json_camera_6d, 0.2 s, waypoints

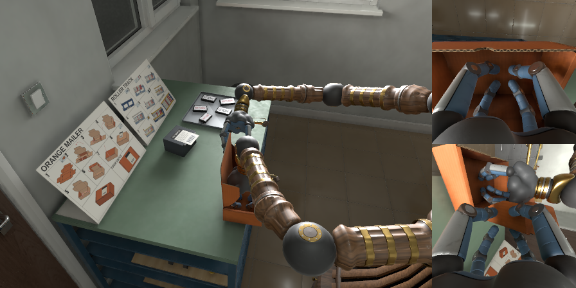R 73 34 1169, -17 91 -37, -76 -36 -53, 46, tips 0 -33 179, 32 -4 179, 0 33 179, -33 0 179. L 111 224 1155, 3 75 66, 55 54 -64, 35, tips 0 27 179, 28 2 179, -1 -27 178, -26 2 179. Base. Camera 1783, -2 -74 -67
{"right": {"position": [0.073, 0.034, 1.169], "rotation": [0.621, -0.195, -0.759, -0.765, -0.362, -0.533], "gripper": 0.046, "thumb": [0.000, -0.033, 0.179], "index": [0.032, -0.004, 0.179], "middle": [0.000, 0.033, 0.179], "ring": [-0.033, 0.000, 0.179]}, "left": {"position": [0.111, 0.224, 1.155], "rotation": [0.834, -0.384, 0.396, 0.551, 0.539, -0.637], "gripper": 0.035, "thumb": [0.000, 0.027, 0.179], "index": [0.028, 0.002, 0.179], "middle": [-0.001, -0.027, 0.178], "ring": [-0.026, 0.002, 0.179]}, "base": [0.000, 0.000, 0.000]}

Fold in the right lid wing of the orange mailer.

{"right": {"position": [0.070, 0.047, 1.156], "rotation": [0.620, -0.194, -0.760, -0.765, -0.363, -0.531], "gripper": 0.045, "thumb": [0.000, -0.032, 0.179], "index": [0.035, -0.001, 0.181], "middle": [0.000, 0.032, 0.179], "ring": [-0.031, 0.000, 0.179]}, "left": {"position": [0.112, 0.238, 1.168], "rotation": [0.834, -0.389, 0.391, 0.550, 0.542, -0.635], "gripper": 0.058, "thumb": [0.000, 0.036, 0.183], "index": [0.038, -0.001, 0.183], "middle": [0.000, -0.040, 0.183], "ring": [-0.037, 0.000, 0.183]}, "base": [0.000, 0.000, 0.000]}
